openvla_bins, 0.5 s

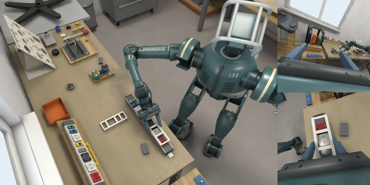R 85 187 1208, 34 90 27, -86 42 -30, 58. L 648 249 878, -98 21 -5, -21 -85 48, 110. Base. Camera 1893, -2 -62 -78

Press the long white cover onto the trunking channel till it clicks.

130 129 128 128 126 125 119 128 128 128 128 128 128 255 128 128 128
